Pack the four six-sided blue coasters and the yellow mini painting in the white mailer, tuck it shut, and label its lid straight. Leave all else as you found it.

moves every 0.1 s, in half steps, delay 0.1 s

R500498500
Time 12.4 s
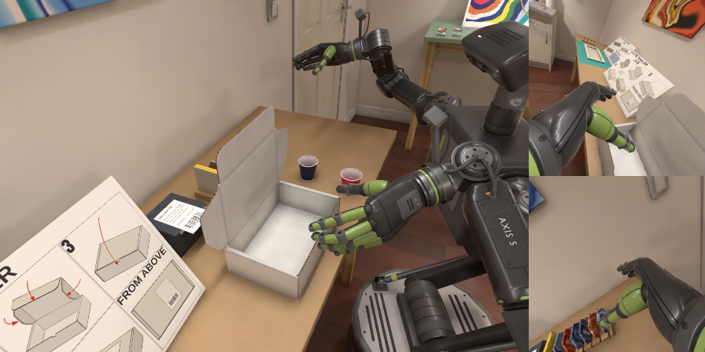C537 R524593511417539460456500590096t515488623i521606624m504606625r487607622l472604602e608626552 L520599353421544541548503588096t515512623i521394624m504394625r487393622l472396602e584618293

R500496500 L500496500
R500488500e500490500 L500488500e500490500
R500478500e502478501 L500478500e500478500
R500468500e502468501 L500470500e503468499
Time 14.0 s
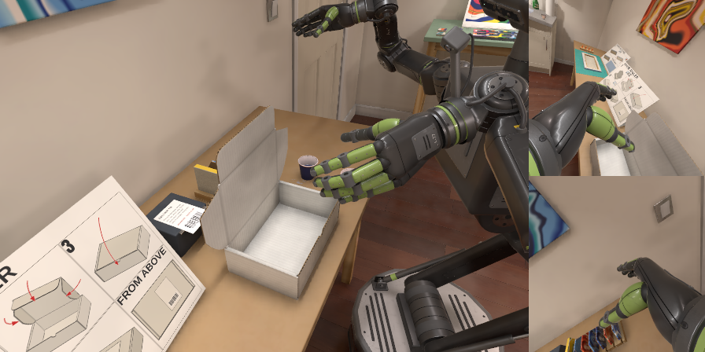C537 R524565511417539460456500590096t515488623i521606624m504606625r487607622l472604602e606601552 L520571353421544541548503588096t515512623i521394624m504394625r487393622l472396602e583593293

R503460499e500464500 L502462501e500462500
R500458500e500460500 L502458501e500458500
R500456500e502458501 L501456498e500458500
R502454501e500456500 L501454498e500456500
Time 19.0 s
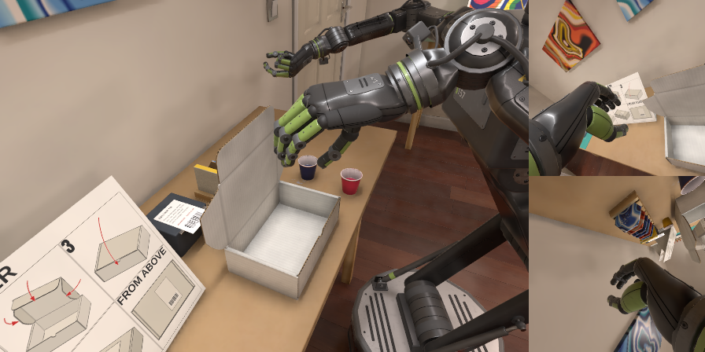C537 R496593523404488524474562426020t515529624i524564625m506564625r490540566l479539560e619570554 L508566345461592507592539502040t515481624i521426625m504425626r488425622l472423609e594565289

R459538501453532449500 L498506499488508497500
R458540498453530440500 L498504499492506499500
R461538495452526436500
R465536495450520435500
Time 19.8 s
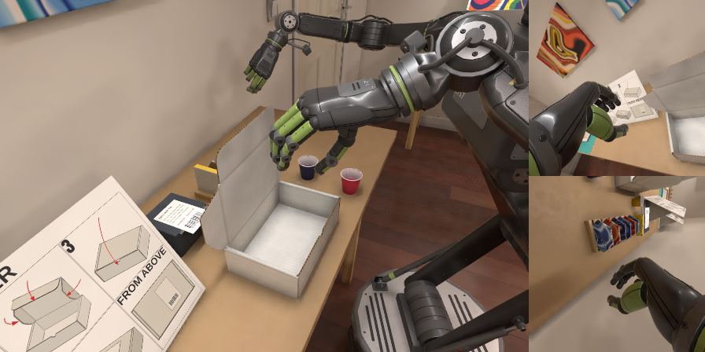C537 R482612521449582526482519404020t515529624i524564625m506564625r490540566l479539560e583580541 L508568344463593502593537494040t515481624i521426625m504425626r488425622l472423609e593566289

R491524496459512462500
R496514499478506479500
R502502501494502493500
hold
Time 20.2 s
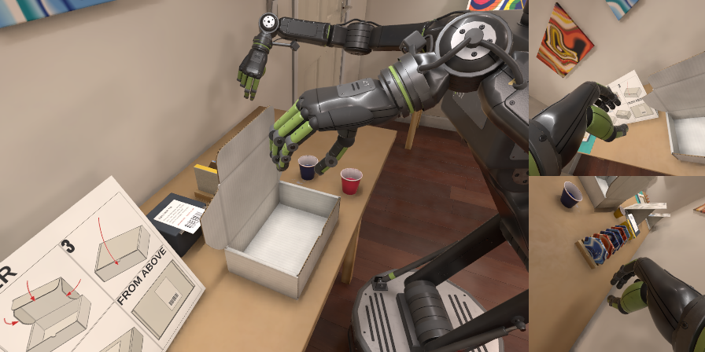C537 R480617519470595506479500402020t515529624i524564625m506564625r490540566l479539560e570580531 L507568344463593502593537494040t515481624i521426625m504425626r488425622l472423609e594566289

hold
hold
hold
hold
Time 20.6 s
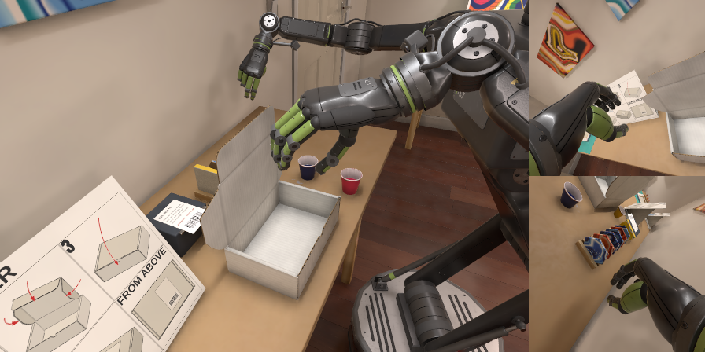C537 R481617520470595507478500402020t515529624i524564625m506564625r490540566l479539560e570580531 L508568344463593502592538494040t515481624i521426625m504425626r488425622l472423609e594566289

hold
hold
R504498501 B500501500
B501506497
B503515491
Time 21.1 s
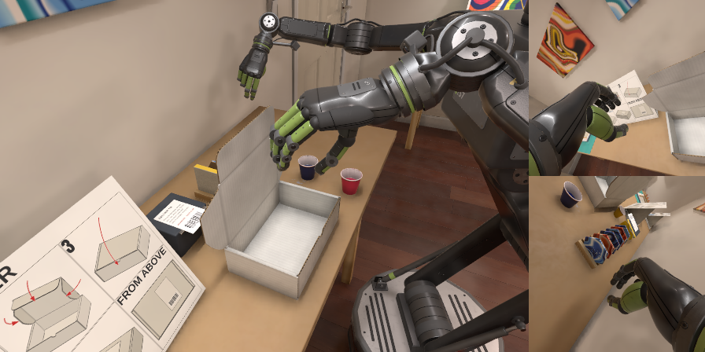C537 R481617520470595507478500402020t515529624i524564625m506564625r490540566l479539560e570580531 L508568344463593502593537494040t515481624i521426625m504425626r488425622l472423609e594566289

B505526485
B506536481
B507544477
B509551473
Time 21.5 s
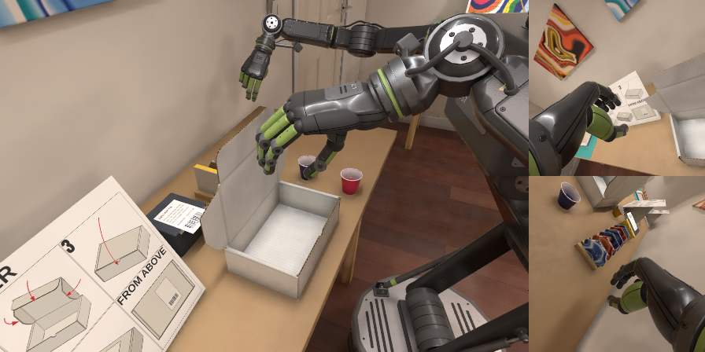C537 R482617516470595508474500403020t515529624i524564625m506564625r490540566l479539560e572580523 L502567340463593503592538490040t515481624i521426625m504425626r488425622l472423609e586566280

B510555470
B511558469
B511559469
B511558469
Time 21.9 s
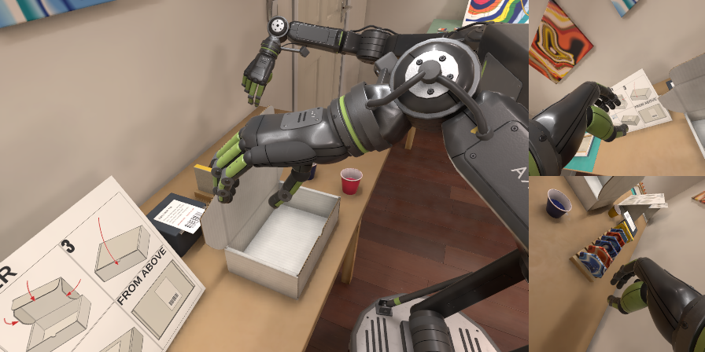C537 R485617505471595511466500406020t515529624i524564625m506564625r490540566l479539560e575580505 L490568327463593507591537482040t515481624i521426625m504425626r488425622l472423609e567566261

R503496499 B511555470
B510550473
B508544476
B506536480
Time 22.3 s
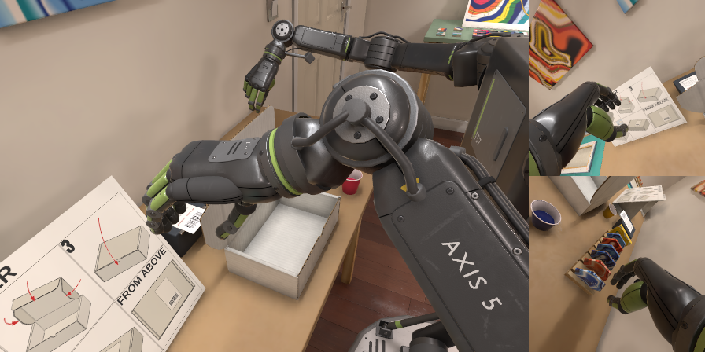C537 R487617493472595513457500410020t515529624i524564625m506564625r490540566l479539560e577580486 L475568315464593511589537474040t515481624i521426625m504425626r488425622l472423609e547566244

B504527485
B502517491
hold
hold
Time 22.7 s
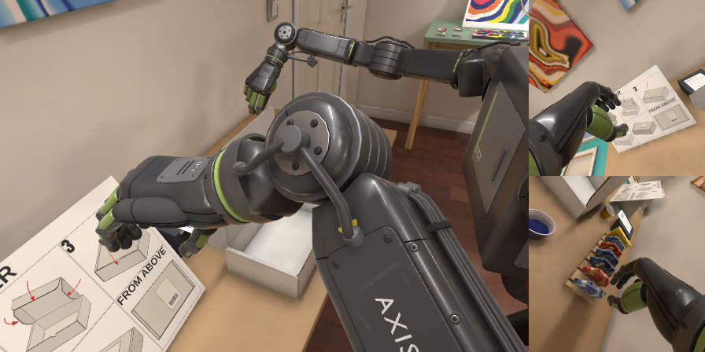C537 R488617487473595515453500412020t515529624i524564625m506564625r490540566l479539560e577580476 L467568311465593512588537470040t515481624i521426625m504425626r488425622l472423609e535566236

hold
hold
hold
hold
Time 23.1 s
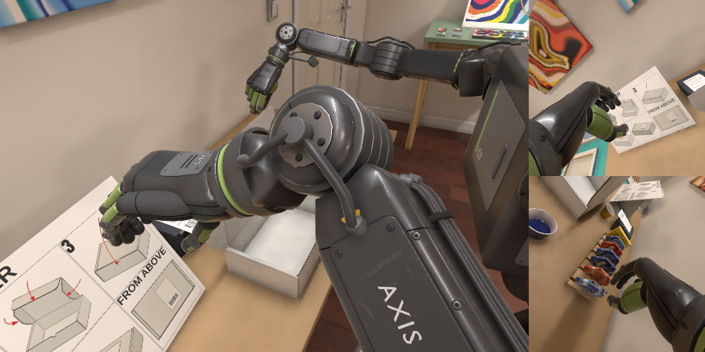C537 R489617489473595514453500412020t515529624i524564625m506564625r490540566l479539560e577580476 L468567312464593512588538470040t515481624i521426625m504425626r488425622l472423609e536566236

hold
hold
hold
R500518496
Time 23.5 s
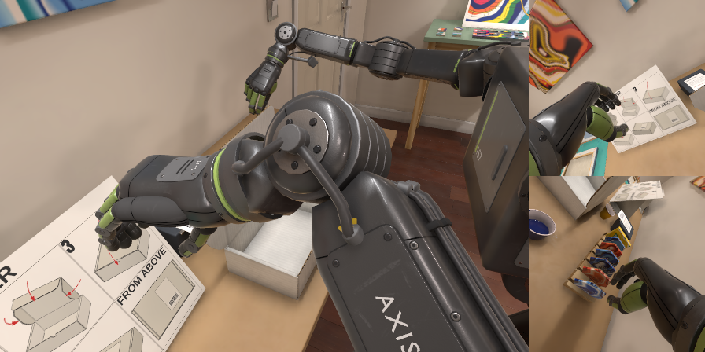C537 R488617488473595515453500412020t515529624i524564625m506564625r490540566l479539560e577580476 L467568311465593512588537470040t515481624i521426625m504425626r488425622l472423609e536566236

R495536491
R494546489
R494548489
R497542492
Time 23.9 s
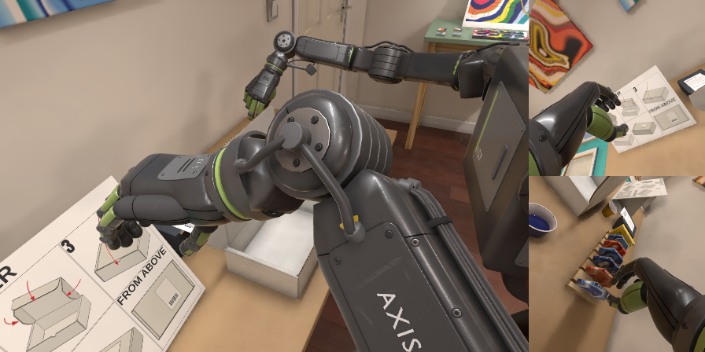C537 R487624487473595514453500412020t515529624i524564625m506564625r490540566l479539560e576583475 L467568311465593512588537470040t515481624i521426625m504425626r488425622l472423609e536566236

R501536498
R503530499
R503526499
R501514498
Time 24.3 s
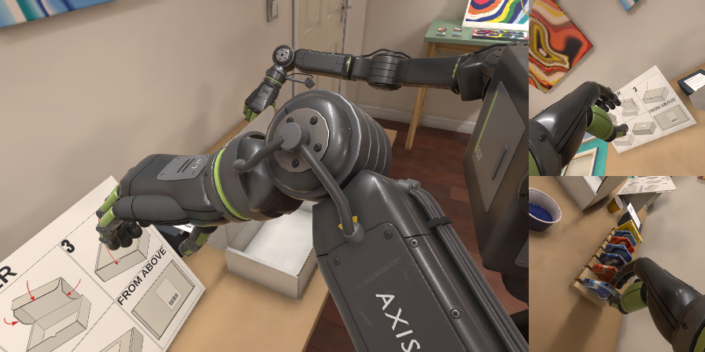C537 R486633486473595514453500412020t515529624i524564625m506564625r490540566l479539560e576587473 L467568311465593512588537470040t515481624i521426625m504425626r488425622l472423609e536566236

hold
hold
Rt500506500i500496500m500496500
hold
Ri500496500m500496500
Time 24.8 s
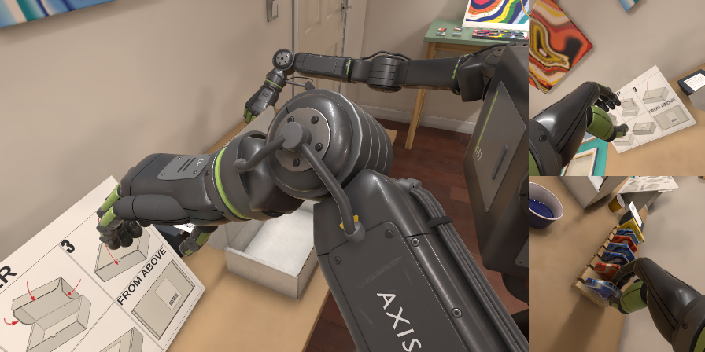C537 R486635486473595514453500412018t515530625i524563625m506562625r490540566l479539560e576587473 L468568311464593512588537470040t515481624i521426625m504425626r488425622l472423609e536566236

Rt500505500i500495500m500496500
Rt500505500m500496500
Rt500505500i500495500m500496500
Rt500500499i500495500m501500500
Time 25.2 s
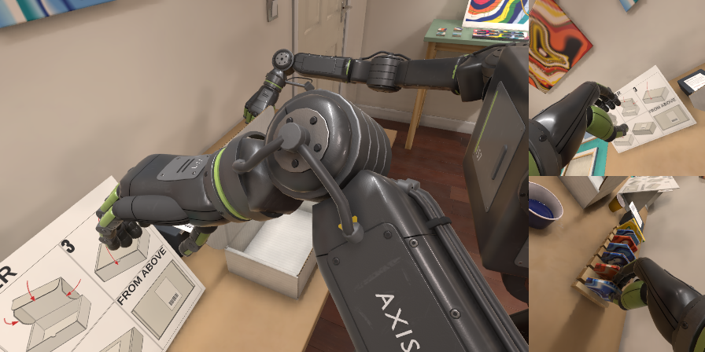C537 R486635486473595514453500412006t515537625i524557625m506557625r490540566l479539560e576587473 L467568311465593512588537470040t515481624i521426625m504425626r488425622l472423609e536566236

Rt500503499i500499500m500499500
Rt501512496i499497498m500496498r500500499l500500499
Rt502521493i498493497m499492496r500500497l500500497
Rt502524490i497489495m499489494l501500497
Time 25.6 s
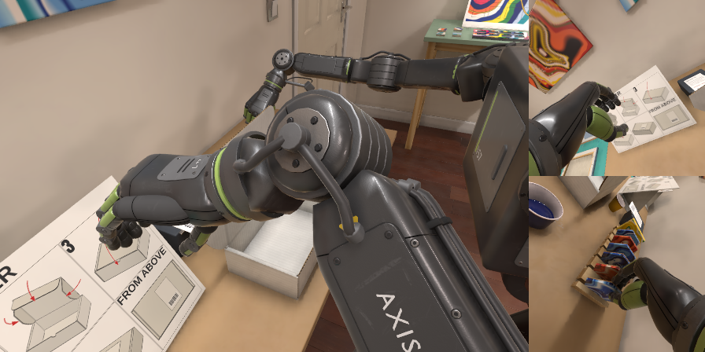C537 R486635486473595514453500412004t515537625i524556626m506556625r490540566l479539560e576587473 L467568311465593512588537470040t515481624i521426625m504425626r488425622l472423609e536566236

Rr500500497
Rr500500497l501501498
Rl501500498
Rt503522491r500500497l500500498
Rr500500497l500500498
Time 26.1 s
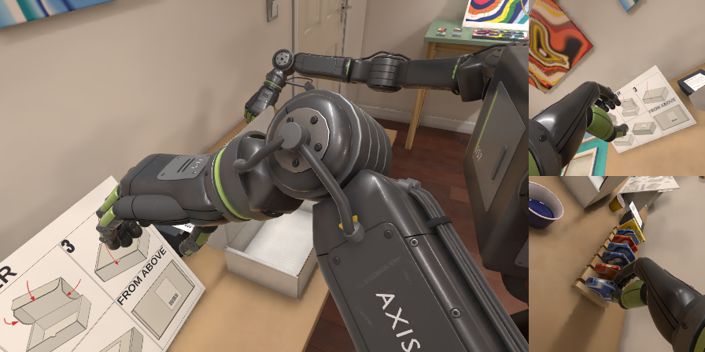C537 R486635486473595514453500412002t515539624i523556625m506556625r490540561l479540555e576587473 L467568311465593512588537470040t515481624i521426625m504425626r488425622l472423609e536566236

hold
R503496499r500501497l500501498
R503494497
hold
Rr500501499l500501499
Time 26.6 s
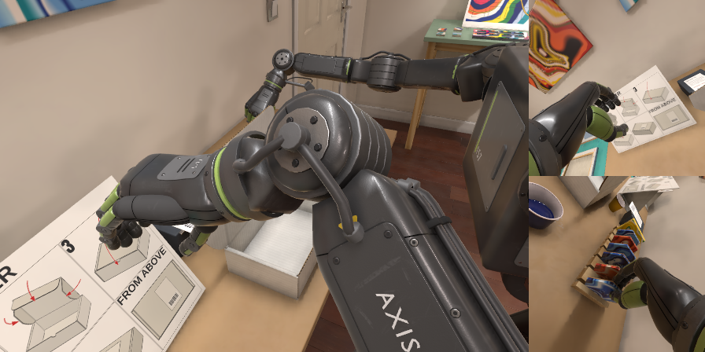C537 R486635486473595514453500412002t515539624i523556625m506556625r490541557l478541553e576587473 L467568311465593512588537470040t515481624i521426625m504425626r488425622l472423609e536566236

hold
hold
R503468499r499501499l500501499
R503438499
R503412499
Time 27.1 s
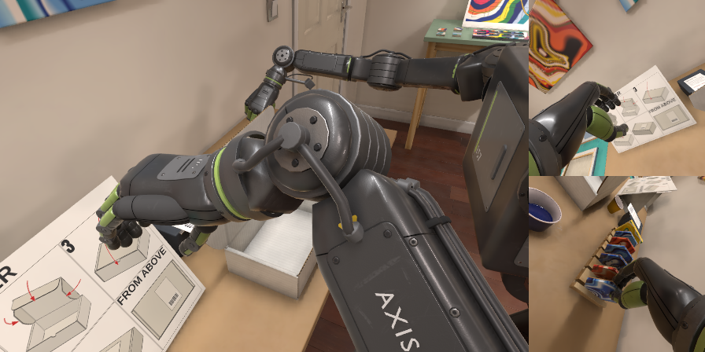C537 R486630486473595514453500412002t515539624i523556625m506556625r490542556l478542551e576587473 L467568311465593512588537470040t515481624i521426625m504425626r488425622l472423609e536566236

R507400494e500456511
R524404482497500503500e528466522
R544422464494502504500
R564452446491504505500
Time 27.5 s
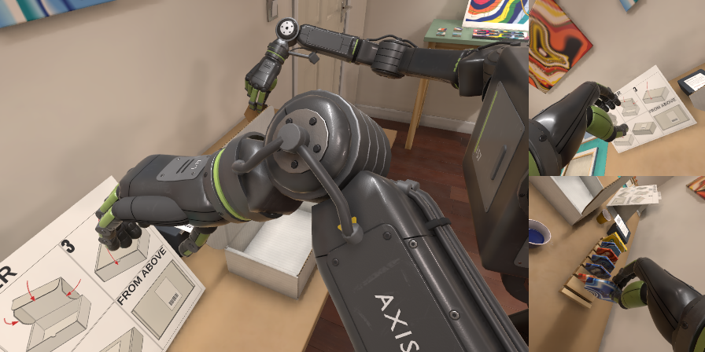C537 R489611483472595513453498412002t515539624i523556625m506556625r490542556l478542551e579579477 L467568311465593512588537470040t515481624i521426625m504425626r488425622l472423609e536566236

R578478434488504508500
R582492429488504508500
R582494427488502508500
R581494426486502508500
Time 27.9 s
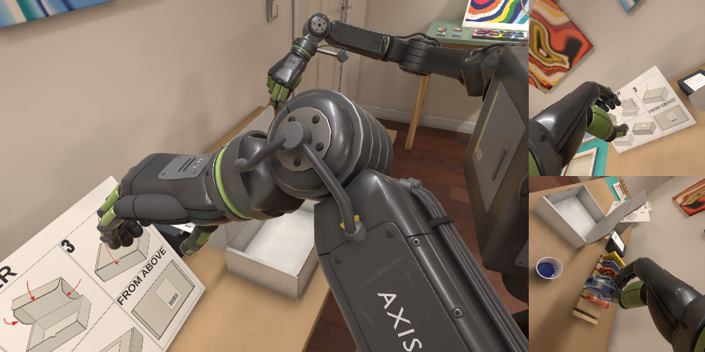C537 R505606468467594508450490414002t515539624i523556625m506556625r490542556l478542551e600581483 L468568311464593512588538470040t515481624i521426625m504425626r488425622l472423609e536566236

R579494426486504508500e596472508
R576496422486504508500e589458503
R569500418486504508500
R555504410484504509500
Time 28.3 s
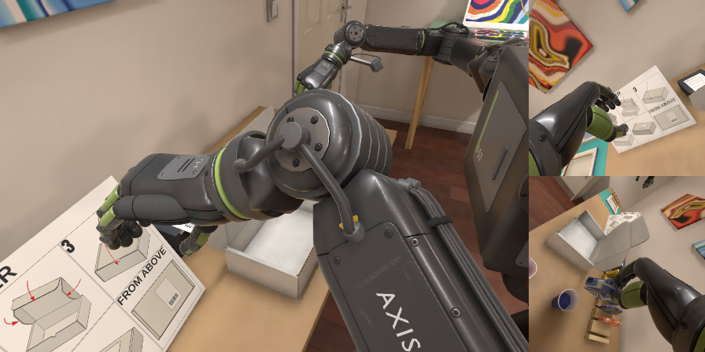C537 R522605451461592501449479417002t515539624i523556625m506556625r490542556l478542551e621575485 L468568311465593512588537470040t515481624i521426625m504425626r488425622l472423609e535566236

R540508404482504512500t502521491r500501500
R517514401482506512500
R498518400480506512500
R479520401480506512500
